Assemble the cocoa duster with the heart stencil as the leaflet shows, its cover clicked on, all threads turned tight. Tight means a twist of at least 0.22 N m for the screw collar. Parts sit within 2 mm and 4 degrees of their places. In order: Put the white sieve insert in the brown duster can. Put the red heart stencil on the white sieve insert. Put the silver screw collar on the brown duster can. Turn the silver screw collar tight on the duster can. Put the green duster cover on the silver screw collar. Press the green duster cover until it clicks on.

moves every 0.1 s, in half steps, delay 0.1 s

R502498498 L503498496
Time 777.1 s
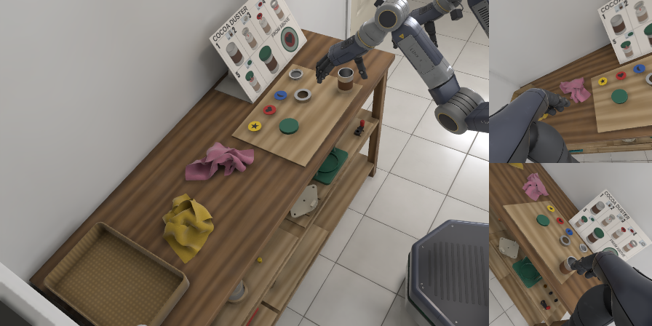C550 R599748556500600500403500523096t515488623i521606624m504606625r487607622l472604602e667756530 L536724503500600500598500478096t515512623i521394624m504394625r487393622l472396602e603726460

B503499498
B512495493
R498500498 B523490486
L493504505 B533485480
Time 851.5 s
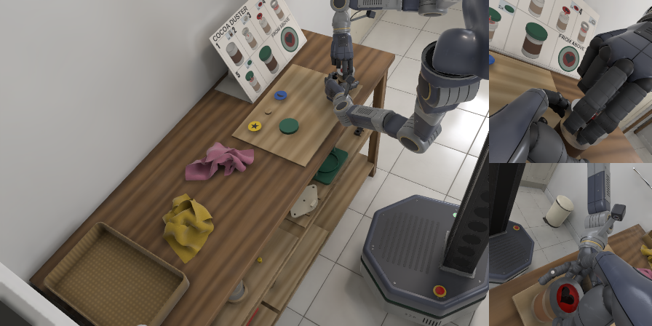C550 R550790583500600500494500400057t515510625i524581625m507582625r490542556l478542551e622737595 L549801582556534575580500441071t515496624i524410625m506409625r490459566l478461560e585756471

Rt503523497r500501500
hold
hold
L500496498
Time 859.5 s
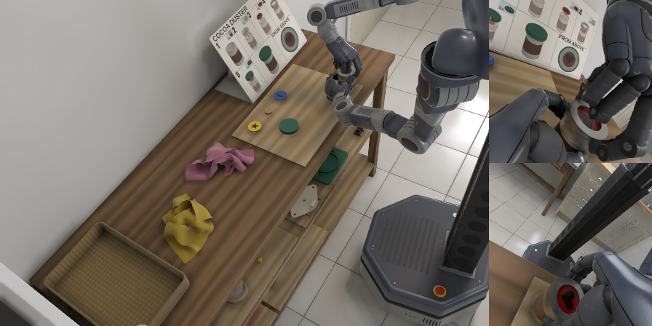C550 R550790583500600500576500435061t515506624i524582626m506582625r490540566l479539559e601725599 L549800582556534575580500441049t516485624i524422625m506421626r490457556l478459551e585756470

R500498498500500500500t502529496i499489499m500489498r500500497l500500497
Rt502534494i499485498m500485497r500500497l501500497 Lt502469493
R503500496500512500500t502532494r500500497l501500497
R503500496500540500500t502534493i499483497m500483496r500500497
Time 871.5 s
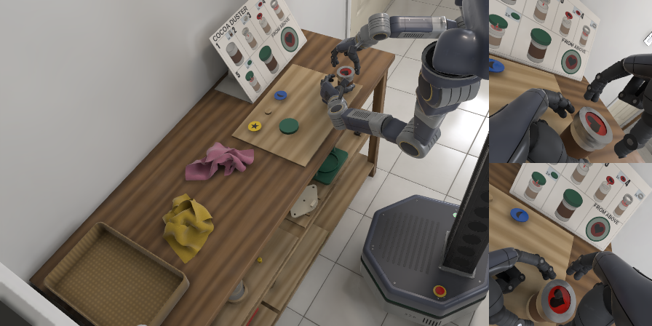C550 R549786584500600500426500568082t512497624i525594626m507594625r490542559l479539553e645752570 L544798575558535574579500438077t514499624i524407626m506406626r490459559l478460553e584757467

R470490476500486500500i499501500l500500502e470510496 L447472415m500499499
R450504462500494500500r500499505l501499502e448526474 L448472409500498500500r500499503l500500503
R438512450500496500500r500500502l501500502e435522476 L451472405500492500500r500500502
R431516442500496500500r500500502l500500502e430512493 L455472404496486501500l500500502
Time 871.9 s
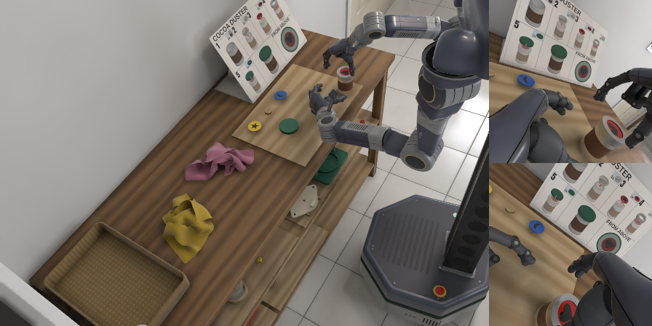C550 R541784578500600500419501559085t514496624i524597626m507597625r491540565l479538557e640753571 L532792556556535575580500440085t515504624i524403625m506403625r490459564l479461558e584759458

R427518442500496500500e424500512 L459472405493478503500r500500501
R425518441502494502500l500500501e420490524 L461472405491474502500r500500501
R425518441502494502500l500500501e418484525 L461472405491472502500
R425518443500496502500e413478520 L461472405491472502500
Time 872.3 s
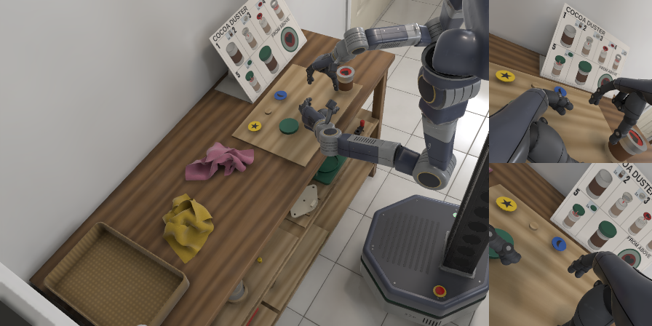C550 R523789563501600500417501555085t514496624i524597626m507597625r491541566l479539559e619753574 L521786533540542582590498457085t515504624i524403625m506403625r490460566l478461559e590760438

R423516443500496502500e410476512 L461472405491472502500
R423516443502494502500e410474502 L460472407491472504500
R425518443500494502500e412470492 L460472407491472504500
R428518448500496502500e418470483 L460472407491472502500
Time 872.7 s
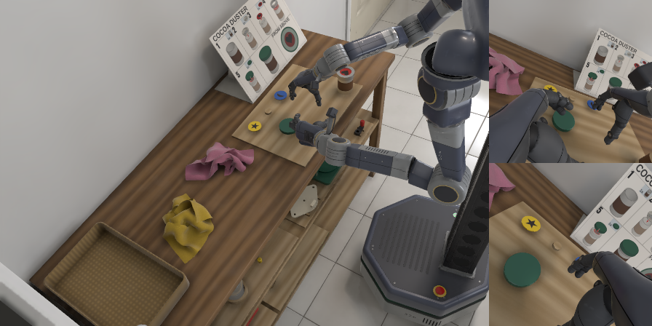C550 R506794550501600500415501552085t514496624i524597626m507597625r491541566l478539559e599747574 L511780512520549585598498478085t515504624i524403625m506403625r490460566l478461559e596757426

R434520451500496502500e425472476 L460472407491472502500
R446524461e444478475 L462474411489472502500
R464526477e462486477 L465474416491474502500
R482520488e480492486 L471478427493478503500
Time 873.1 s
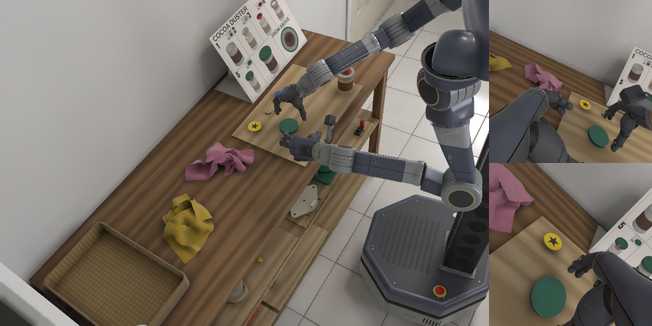C550 R495799541501600500414501550085t514496624i524597626m507597625r491541566l478539559e586742568 L502774492501555584600498499085t515504624i524403625m506403625r490460566l478461559e601755422

L478482443493484503500
L488490467496490501500
R502498502500500502500 L494494487
hold
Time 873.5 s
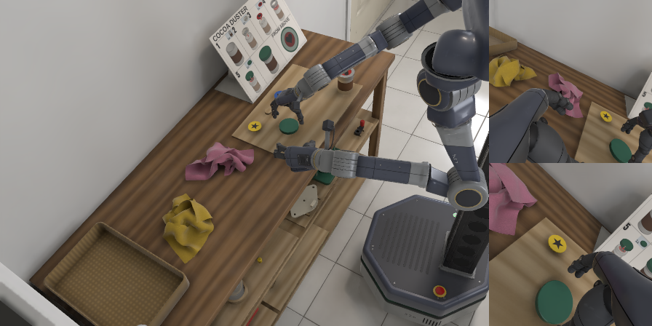C550 R494800541500600500414501550085t514496624i524597626m507597625r491541566l478539559e585742567 L498772483494557582600499508085t515504624i524403625m506403625r490460566l478461559e602755422

hold
hold
hold
L504500501
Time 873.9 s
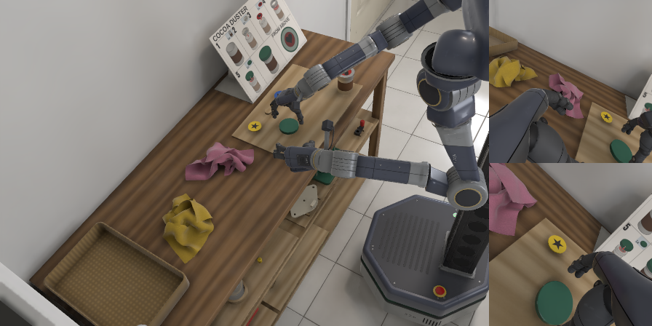C550 R494800541500600500414500550085t514496624i524597626m507597625r491541566l478539559e585742567 L498772483494557582600499508085t515504624i524403625m506403625r490460566l478461559e602755423

R503500505 L506500503
hold
hold
R502502500t501501500m499499500
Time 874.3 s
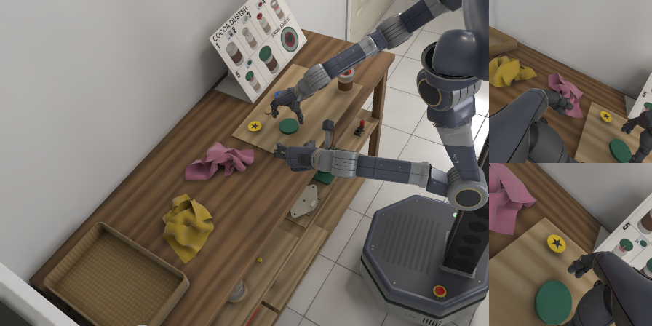C550 R494800541500600500414500550085t514496624i524597626m507597625r491541566l478539559e585742568 L498772484494557582600499508085t515504624i524403625m506403625r490460566l478461559e603755422

R502518498t501502500m499498500
R503536496t500503500i500499500r500500498l500501499
R500540498t500501500r499500500l500501500
R500532500t500503500i500498500m500498500r500500499l501500499
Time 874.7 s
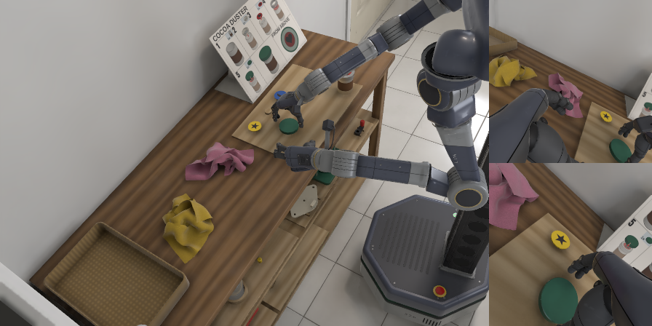C550 R494807541501600500414501550081t515499624i524596626m506595625r490541565l478539559e585743566 L498772484494557582600499508085t515504624i524403625m506403625r490460566l478461559e603755422

R502518500t500501500i499500500r500500501l501500501
Rt500503500i500499500m500498500r500500499l501500500
Rt500499500i500499500m501500500r500500501l500500501
Rt500499500
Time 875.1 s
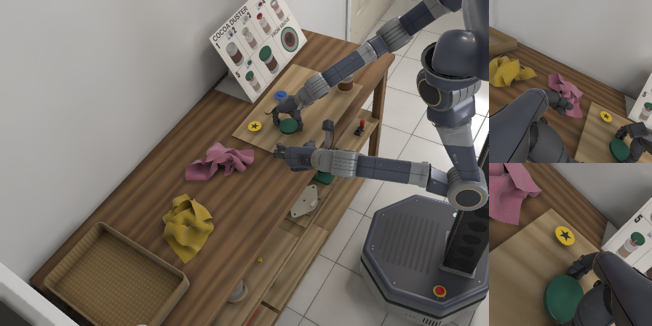C550 R493809541500600500414500550078t515501625i523595626m506593625r490541565l479539559e585743565 L498772484494557582600499508085t515504624i524403625m506403625r490460566l478461559e603755422

Rt500504500i500497500m500495500
Rt500504500i500490500
Rt500504500i500496500m500495500
Rt500504500i500496500m500495500
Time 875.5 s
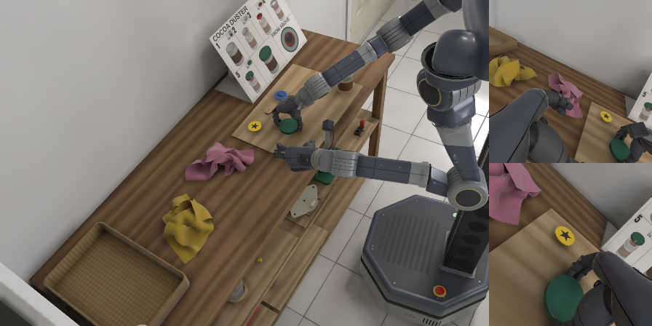C550 R494809541500600500414500550069t515504625i524588626m506588625r490541566l479539559e585743565 L498772484494557582600499508085t515504624i524403625m506403625r490460566l478461559e603755422

Rt500504500i500497500
Rt500501500i500501500m500499500
Rt500505500i500499500m500498500r500500499l500500499
Rt500511500i500496500m500496500r500500497l500500497
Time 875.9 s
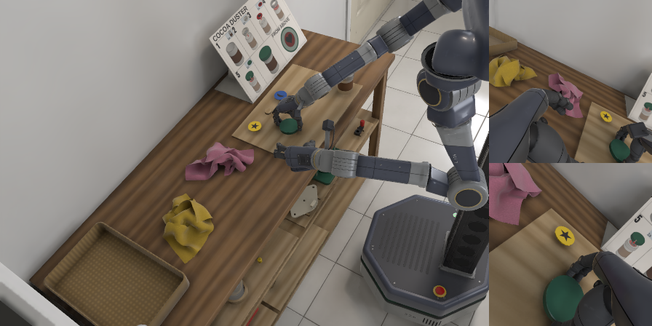C550 R494809541500600500414500550068t515504624i524588626m506587625r490541566l479539559e585743565 L498772484494557582600499508085t515504624i524403625m506403625r490460566l478461559e603755422

R502496500t500513500i500494500m500494499l501500497
R504480501r500500497
R507460503t501513500i499493500m500492499r500500497l501501498
R523450517l500500498
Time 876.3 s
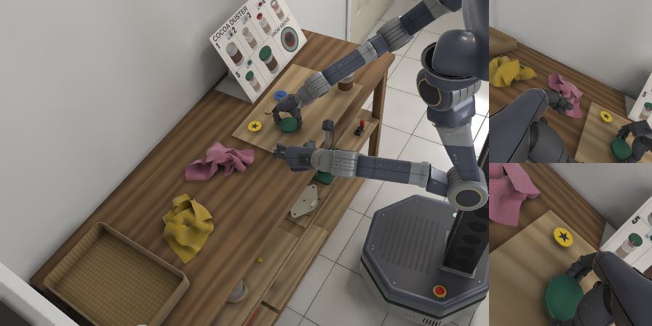C550 R494806541500600500414500550065t515506625i524587626m506587625r490540563l479539556e586743565 L498772484494557582600499508085t515504624i524403625m506403625r490460566l478461559e603755422

R545448531r500500497l500500498e542510536
R561454542r500500497l500500498
R570460550
R576464553r500501497l500501498
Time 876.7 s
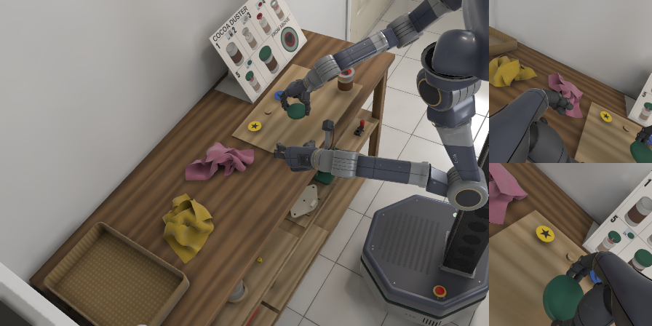C550 R506795550500600499414500550065t515506625i524587626m506586625r491540559l479540553e599747573 L498772484494557582600499508085t515504624i524403625m506403625r490460566l478461559e603755422

R576466553e583522513 L502500500
R576466553e582518507
R575466555t500514499r499501499l500501499e580518497
R576468553e579516488 L502498500
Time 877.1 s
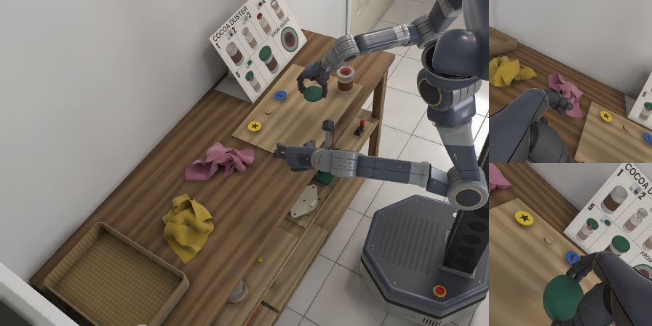C550 R522787562499600499414500550065t515506625i524587626m506586625r490541557l479541552e618752574 L498772484494557582600499508085t515504624i524403625m506403625r490460566l478461559e603755422

R576468553e576512484
R576466553r500501499e573508481
R576468553e568502486
R572470550
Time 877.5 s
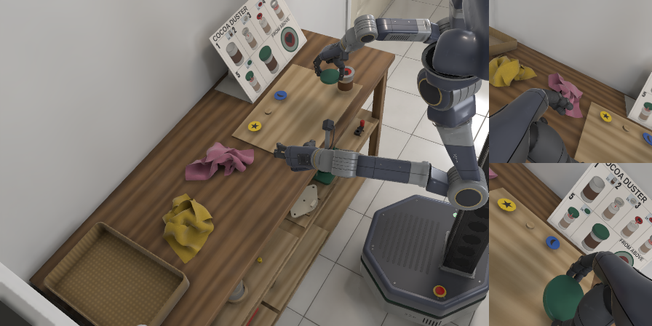C550 R538780574499600500414500551065t515507624i524587626m506586625r490543556l478541551e635754570 L498772484494557582600500508085t515504624i524403625m506403625r490460566l478461559e602755422

R565474547
R552484536
R540494526
R524498513
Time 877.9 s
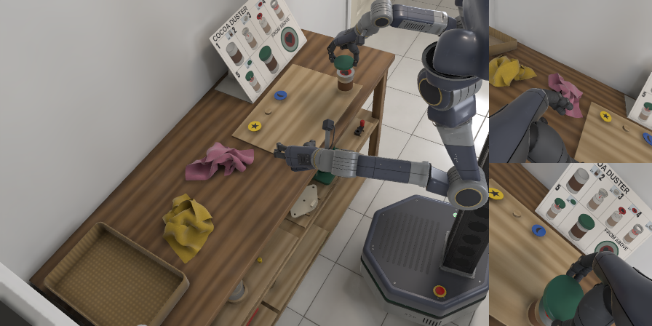C550 R548776581500600500414500550065t515507624i524587626m506586625r490543556l478541551e644753570 L499772484494557582600500508085t515504624i524403625m506403625r490460566l478461559e602755422

R509498504
hold
hold
hold
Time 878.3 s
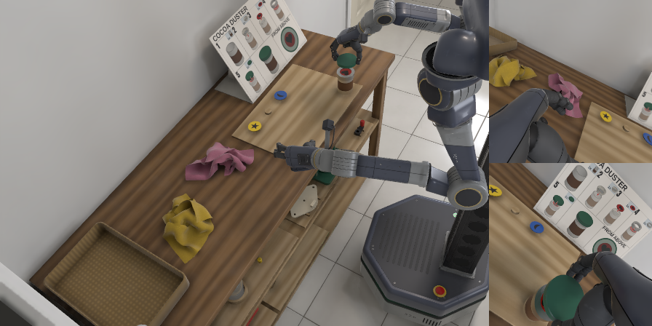C550 R550776583500600500414500550065t515507624i524587626m506586625r490543556l478541551e647752571 L498772484494557582600499508085t515504624i524403625m506403625r490460566l478461559e602755423

hold
R500510498
R498522498
R498528500
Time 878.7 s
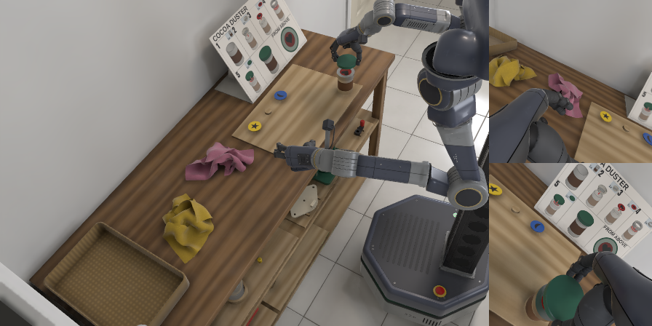C550 R550779583500600500414500550065t515507624i524587626m506586625r490543556l478541551e647752570 L498772484494557582600500508085t515504624i524403625m506403625r490460566l478461559e602755422

R500530500
R500528498e509494506
R500524498e508492514
R500522498e507490516
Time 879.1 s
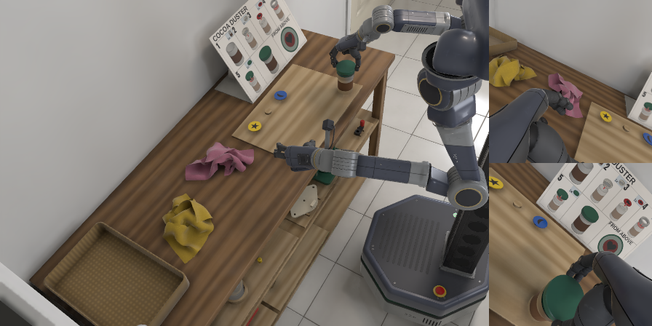C550 R549785583500600500414500550065t515507624i524587626m506586625r490543556l478541551e649751571 L498772484494557582600500508085t515504624i524403625m506403625r490460566l478461559e602755422

R500520500e505490515
R500516500e504494509
R502514498
hold
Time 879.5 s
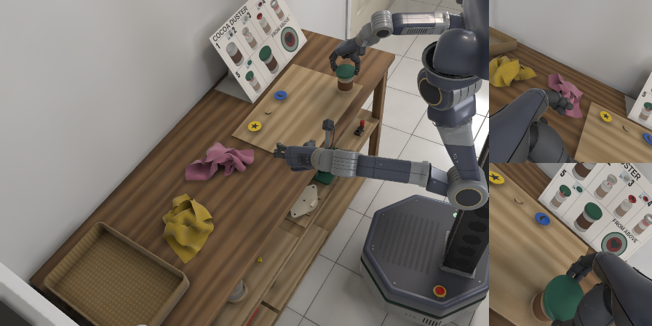C550 R549789583500600500414500550065t515506624i524587626m506586625r490543556l478541551e650749573 L498772484494557582600500508085t515504624i524403625m506403625r490460566l478461559e602755422

hold
hold
hold
hold
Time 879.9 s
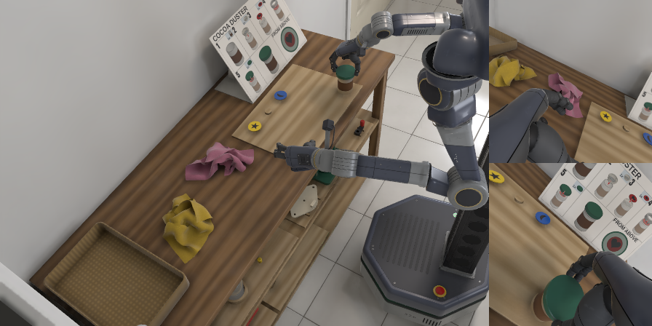C550 R549789583500600500414500550065t515506624i524587626m506586625r490543556l478541551e650749573 L498772484494557582600500508085t515504624i524403625m506403625r490460566l478461559e602755422

hold
R500502498
hold
hold
